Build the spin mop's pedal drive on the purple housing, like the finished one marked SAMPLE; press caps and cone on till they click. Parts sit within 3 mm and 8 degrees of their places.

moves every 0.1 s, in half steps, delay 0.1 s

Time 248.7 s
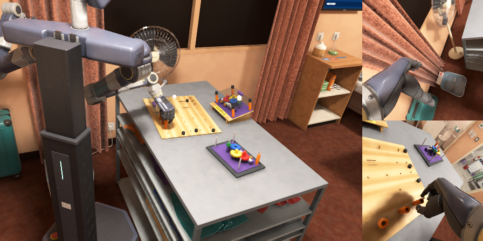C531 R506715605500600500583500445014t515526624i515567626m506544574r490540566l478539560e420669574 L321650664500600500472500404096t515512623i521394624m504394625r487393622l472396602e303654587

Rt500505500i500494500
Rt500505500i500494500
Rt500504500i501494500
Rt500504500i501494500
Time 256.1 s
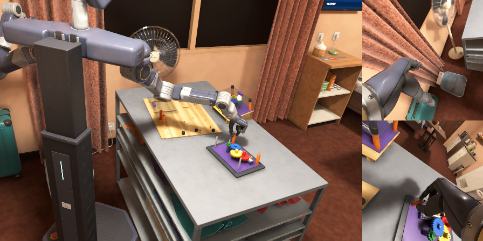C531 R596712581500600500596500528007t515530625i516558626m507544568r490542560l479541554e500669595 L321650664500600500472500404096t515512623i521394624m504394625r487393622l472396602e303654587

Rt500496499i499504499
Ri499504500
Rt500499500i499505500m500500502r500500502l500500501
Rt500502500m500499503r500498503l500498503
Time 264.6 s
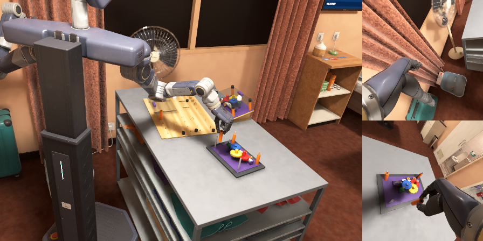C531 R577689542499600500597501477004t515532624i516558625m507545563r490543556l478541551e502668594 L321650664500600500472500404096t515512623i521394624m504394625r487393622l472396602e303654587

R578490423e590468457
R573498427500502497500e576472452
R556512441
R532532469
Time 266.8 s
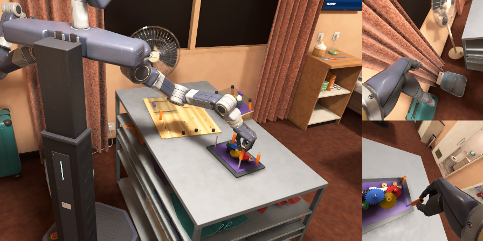C531 R594696526500600500597500476003t517533624i516559626m507545563r490543556l478541551e517666583 L321650664500600500472500404096t515512623i521394624m504394625r487393622l472396602e303654587

Rt500507498
hold
R500502497
R500514497
R499528498
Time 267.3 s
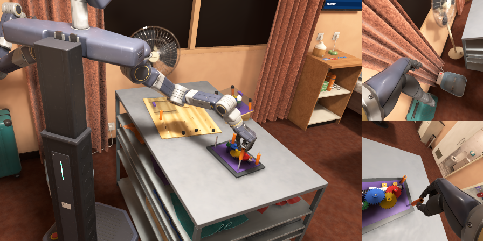C531 R594697526500600500597500476003t516533624i516559626m507545563r490543556l478541551e517666583 L321650664500600500472500404096t515512623i521394624m504394625r487393622l472396602e303654587

R499538498
R499540498
R499540498e490512500
R500538500e491510502
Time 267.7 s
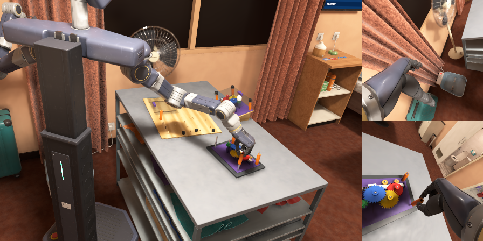C531 R594705526500600500597500476003t516533624i516559626m507545563r490543556l478541551e514669582 L321650664500600500472500404096t515512623i521394624m504394625r487393622l472396602e303654587

R500534500e490510497
R499528498
R500516497
hold
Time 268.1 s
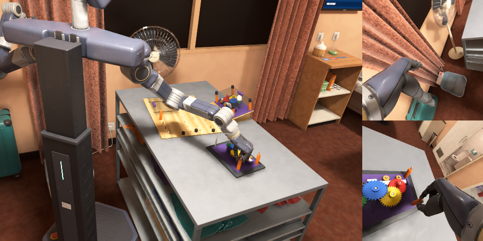C531 R594712526500600500597500476003t516533624i516559626m507545563r490543556l478541551e512671581 L321650664500600500472500404096t515512623i521394624m504394625r487393622l472396602e303654587

hold
hold
Rt500504499i500496499
Rt500499500i500499500
Rt500498500i500501500
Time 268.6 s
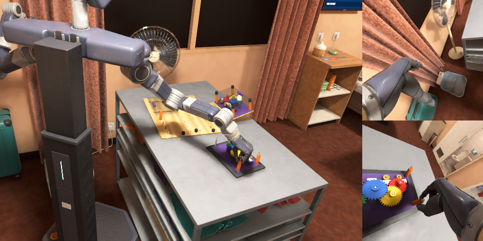C531 R594712526500600500597500476005t516532624i516559626m507545563r490543556l478541551e512671581 L321650664500600500472500404096t515512623i521394624m504394625r487393622l472396602e303654587

Rt500497500i500503500
R499500498t500497500i500504500
Ri499504500m500500501
Rt500499500i500504499m500500502r500497503l500499504
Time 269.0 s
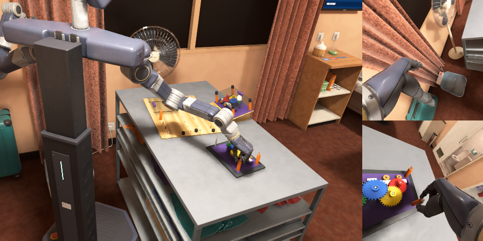C531 R594712526500600500597500476010t516529624i516563626m507545563r490543556l478541551e512671581 L321650664500600500472500404096t515512623i521394624m504394625r487393622l472396602e303654587

Ri499502499m500499507r500498506l500499503
Rt499500500m500499504l501498506
Rm500498505r500500503l501499504
Rm500499504r500500502l501499504
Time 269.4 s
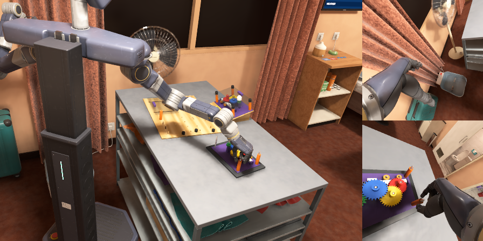C531 R594712526500600500597500476011t515529624i515565625m507543569r490540562l479539557e512671581 L321650664500600500472500404096t515512623i521394624m504394625r487393622l472396602e303654587

Rr500500502l500500502
Rr500500502
R500484503t500498500i500502500m499501502r500500502l500500501
R497452510r500500502
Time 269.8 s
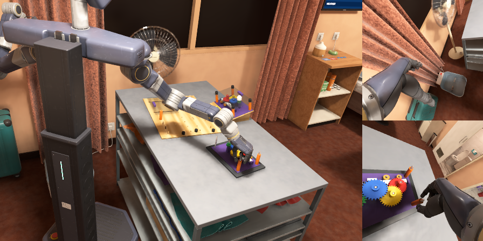C531 R594711526500600500597500476011t515528624i515566625m507543572r490540564l478539559e512671582 L321650664500600500472500404096t515512623i521394624m504394625r487393622l472396602e303654587

R488444534
R473462567m500500501
R463482592m500500501e437504553
R459490597e426504552
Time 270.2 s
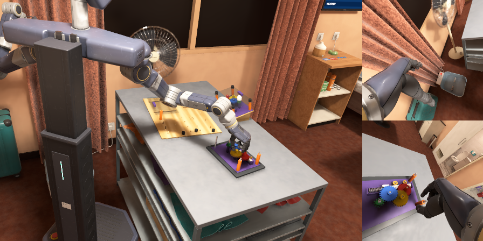C531 R589703540500600500597500476013t515527624i515567625m506543574r490540566l478539560e505670590 L321650663500600500472500404096t515512623i521394624m504394625r487393622l472396602e303654587

R458494598e422506542
R455496595e419506535
R451498593e418504530
R447498591e416502524
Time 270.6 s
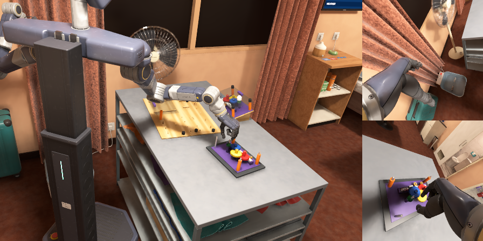C531 R577702564501600500597499476014t515527624i515568625m506543574r490540566l478539560e487672598 L321650664500600500472500404096t515512623i521394624m504394625r487393622l472396602e303654587

R444498589e414500518
R440498587
R436498585
R432498580
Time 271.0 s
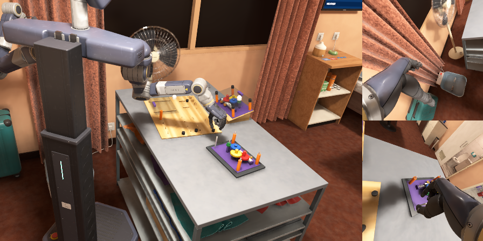C531 R565701580501600500597499476014t515527624i515568625m506543574r490540566l478539560e467672600 L321650664500600500472500404096t515512623i521394624m504394625r487393622l472396602e303654587

R427498576
R424498573e415490488
R422498570e419486485
R417498566e422488478
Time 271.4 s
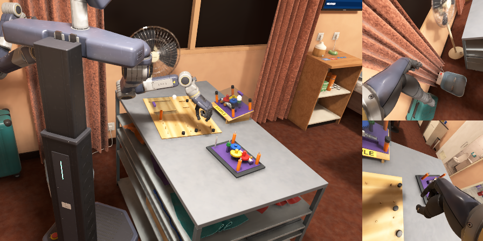C531 R549701597501600500597499476014t515527624i515568625m506543574r490540566l478539560e448671597 L321650664500600500472500404096t515512623i521394624m504394625r487393622l472396602e303654587

R415500563e426490470
R413500561e432488468
R413498557e438486466
R411498555e442486465
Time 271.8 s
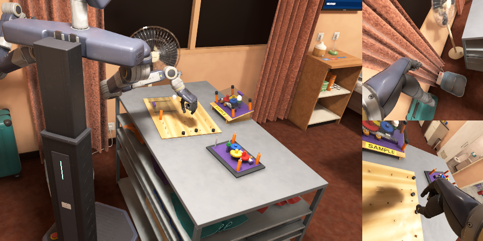C531 R529700611501600500597499476014t515527624i515568625m506543574r490540566l478539560e432669589 L321650664500600500472500404096t515512623i521394624m504394625r487393622l472396602e303654587

R410498554
R407500553
R410502549
R413504547
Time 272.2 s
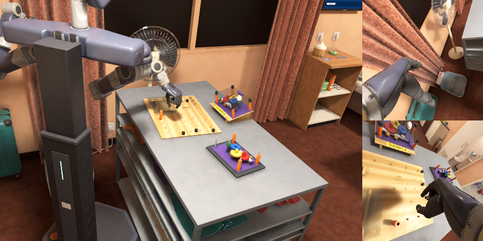C531 R509700623501600500597499476014t515527624i515568625m506543574r490540566l478539560e422667581 L321650664500600500472500404096t515512623i521394624m504394625r487393622l472396602e303654587

R430514537e476488481
R457528522
R482530509
R496516501
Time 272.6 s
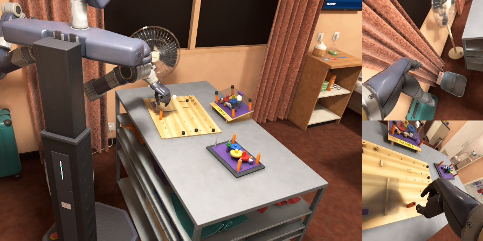C531 R498705628501600500597499476014t515527624i515568625m506543574r490540566l478539560e419666577 L321650664500600500472500404096t515512623i521394624m504394625r487393622l472396602e303654587

hold
hold
hold
hold
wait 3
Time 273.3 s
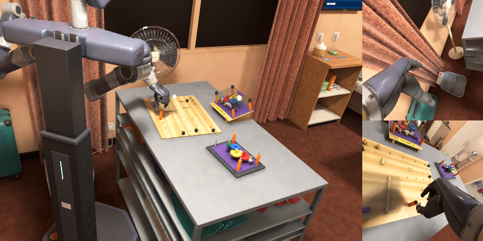C531 R498705629500600500597500476014t515527624i515568625m506543574r490540566l478539560e419666577 L321650664500600500472500404096t515512623i521394624m504394625r487393622l472396602e303654587

R502524496
R502546496
R502546499
R502532499
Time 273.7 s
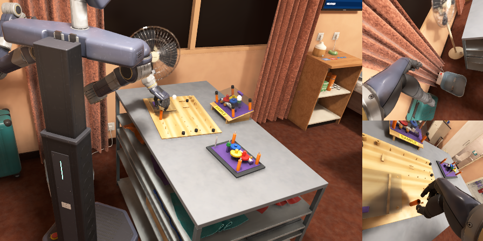C531 R498713629500600500597500476014t515527624i515568625m506543574r490540566l478539560e421669575 L321650664500600500472500404096t515512623i521394624m504394625r487393622l472396602e303654587

R500518497
hold
hold
hold
Rt500504500i500496500
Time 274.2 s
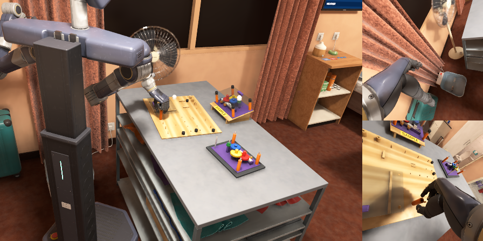C531 R498715628500600500597500476014t515527624i515568625m506543574r490540566l478539560e421670574 L321650664500600500472500404096t515512623i521394624m504394625r487393622l472396602e303654587

hold
hold
Rt500503500i500496500
hold
Rt500503500i500496500
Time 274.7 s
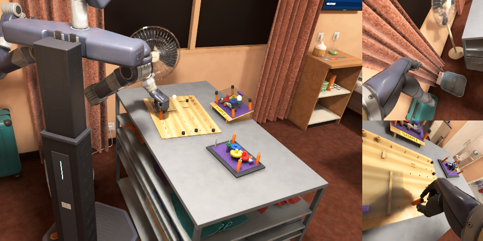C531 R498715629500600500597500476006t515531624i515563625m506543574r490540566l478539560e421670574 L321650664500600500472500404096t515512623i521394624m504394625r487393622l472396602e303654587

Ri500496500
Rt500503500i501496500
Rt500502499i500497499
Rt501506498i501494498m500500497r500500498l501500498
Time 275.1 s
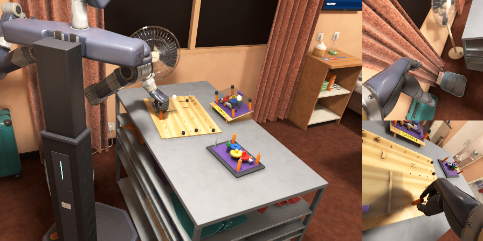C531 R498715629500600500597500476004t515533624i516560626m506543574r490540566l478539560e421670574 L321650664500600500472500404096t515512623i521394624m504394625r487393622l472396602e303654587

Rt501507498i501493497r500500497
Rt500508498i501493498m500500497l501500497
Rt500508498m500500497r500500497
Rm500500497r500500497l501500497
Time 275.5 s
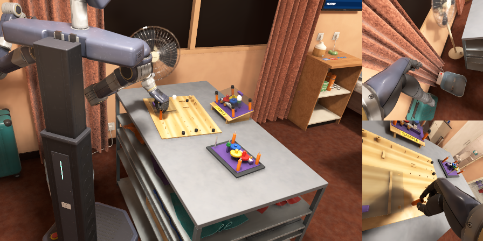C531 R498715629500600500597500476003t515533624i516559625m506543571r490540563l479539557e421670574 L321650664500600500472500404096t515512623i521394624m504394625r487393622l472396602e303654587

Rm500500497
R502484496t501507498m500500497r500501497l500500498
R502458496m500500497l500500498e489482513
R515440487500498500500e490478517
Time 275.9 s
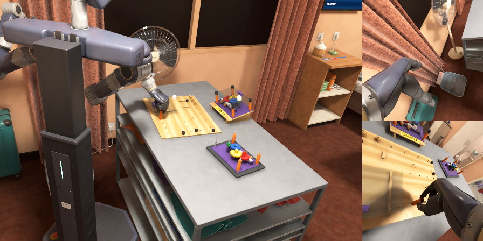C531 R498711628500600500597500476003t515534624i516559625m506544567r490541559l479539554e420668575 L321650664500600500472500404096t515512623i521394624m504394625r487393622l472396602e303654587

R536438468500494500500m500500497r500501498l500501498e497486517
R558450450500492500500
R571468438500490500500
R578480430500490500500m500501498r500501499l500501499
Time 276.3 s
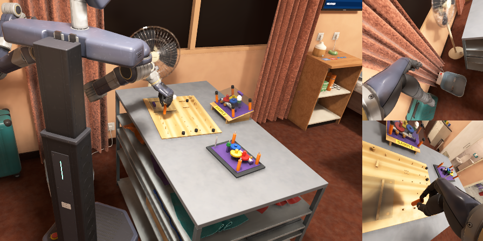C531 R507701621500600500598500481003t515534624i516559625m506544564r490541557l478540552e421668578 L321650664500600500472500404096t515512623i521394624m504394625r487393622l472396602e303654587

R578482430500490500500
R576480432500490500500
R577480433500490500500
R577482433500490500500
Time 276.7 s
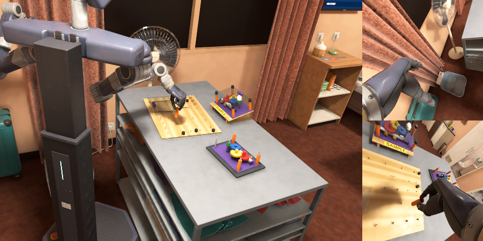C531 R524697606500600500599500488003t515534624i516559625m506545562r490542557l478541551e430671585 L321650664500600500472500404096t515512623i521394624m504394625r487393622l472396602e303654587

R578482430502488499500
R578482430502488499500e575508544
R576482432499490498500
R577482433499490498500
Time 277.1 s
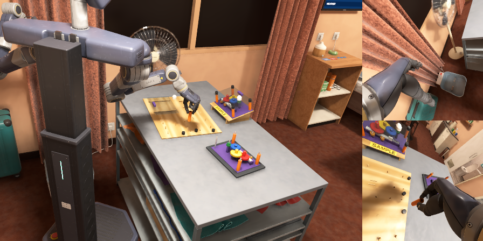C531 R542692590500600500600500497003t515534624i516559625m506545562r490542556l478541551e447673595 L321650664500600500472500404096t515512623i521394624m504394625r487393622l472396602e303654587

R576482432500490500500
R576482432500490500500
R578482430502488499500
R576488432500490497500e613484509
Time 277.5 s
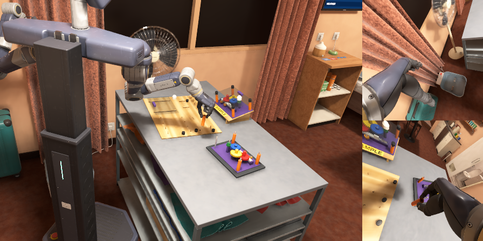C531 R559688576499600500600501506003t515534624i516559625m506545562r490542556l478541551e473672600 L321650664500600500472500404096t515512623i521394624m504394625r487393622l472396602e303654587

R571498435500492497500
R553512451500492500500
R527530473500496500500
R510532490
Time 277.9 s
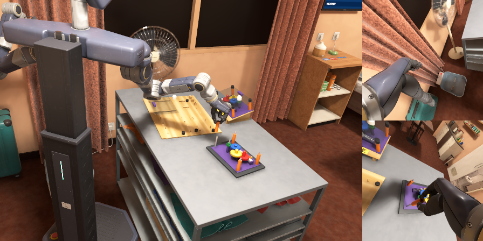C531 R570690566499600500599501511003t515534624i516559625m506545562r490542556l478541551e488671598 L321650663500600500472500404096t515512623i521394624m504394625r487393622l472396602e303654587

R500516497
hold
hold
hold
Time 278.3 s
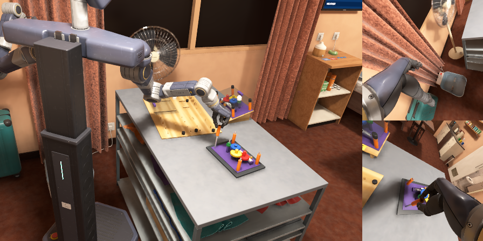C531 R571693566500600500599500511003t515534624i516559625m506545562r490542556l478541551e487672598 L321650664500600500472500404096t515512623i521394624m504394625r487393622l472396602e303654587

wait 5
R500504497
R502508499
R502510499
R500510497
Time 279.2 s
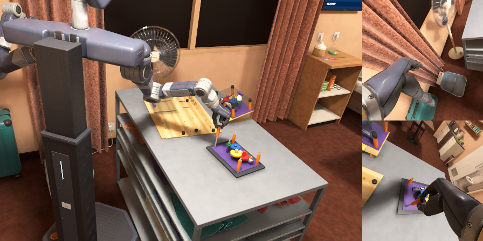C531 R571694566500600500599500511003t515534624i516559625m506545562r490542556l478541551e486673597 L321650664500600500472500404096t515512623i521394624m504394625r487393622l472396602e303654587

R500512497
R500512497
hold
hold
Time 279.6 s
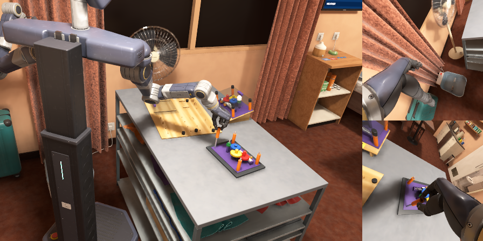C531 R571697566500600500599500511003t515534624i516559625m506545562r490542556l478541551e485674597 L321650664500600500472500404096t515512623i521394624m504394625r487393622l472396602e303654587

hold
R500514497
R500530497
R502538499e482510493
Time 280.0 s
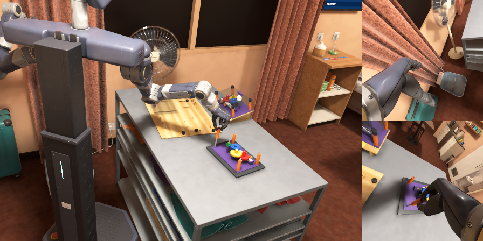C531 R571699566500600500599500511003t515534624i516559625m506545562r490542556l478541551e484675596 L321650664500600500472500404096t515512623i521394624m504394625r487393622l472396602e303654587

R500540500e481510494
R499540498e481512491
R500540497
R502536499
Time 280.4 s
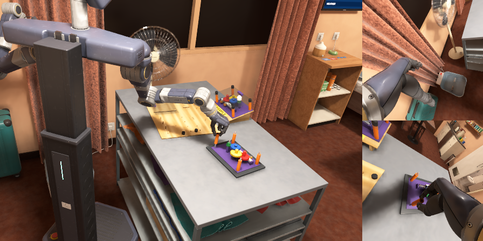C531 R570707566500600500599500511003t515533624i516559625m506545562r490542556l478541551e480678594 L321650664500600500472500404096t515512623i521394624m504394625r487393622l472396602e303654587

R502530499
R502518499
hold
hold
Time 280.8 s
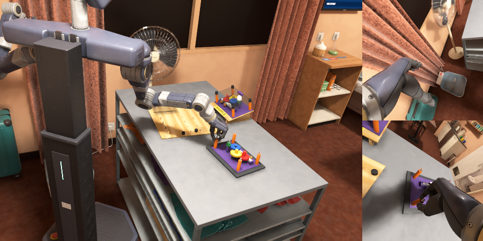C531 R571712566500600500599500511004t515533624i516559625m506545562r490542556l478541551e478679592 L321650664500600500472500404096t515512623i521394624m504394625r487393622l472396602e303654587

hold
Rt500504499i501496499
Rt500501500i500499500
Rt500499500i500502500
Rt500497500i499503500
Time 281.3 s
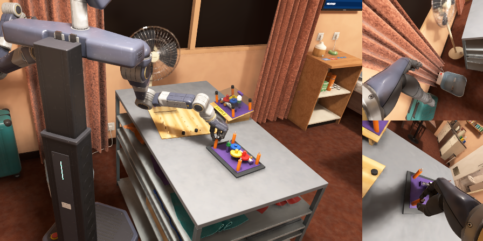C531 R571712566500600500599500511005t515532624i516559626m506545562r490542556l478541551e478679592 L321650664500600500472500404096t515512623i521394624m504394625r487393622l472396602e303654587

Rt500497500i499504500
hold
Rt500499500i500503500m500500502r500499502l500499502
Rm500499507r500499504l501498505
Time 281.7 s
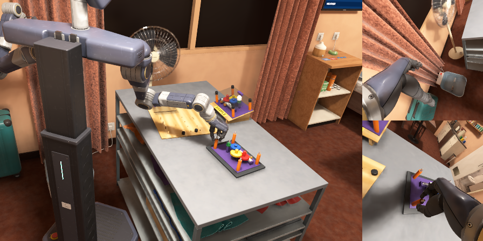C531 R571712566500600500599500511010t515529624i515563625m506545562r490542557l478541551e478679592 L321650664500600500472500404096t515512623i521394624m504394625r487393622l472396602e303654587

Rm500500506
Rt500499500m500498505r500499506
Rm500498504l500500502
Rm500499504r500499504
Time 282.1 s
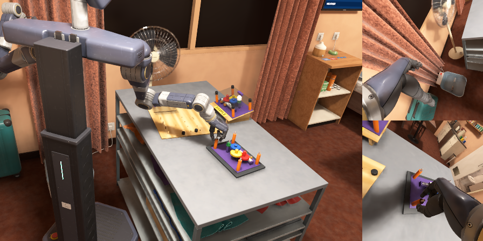C531 R571712566500600500599500511010t515529624i515565625m506542570r490540564l479539557e478679592 L321650664500600500472500404096t515512623i521394624m504394625r487393622l472396602e303654587

Rl500500502
hold
Rm500501502r500500501l500500502
hold
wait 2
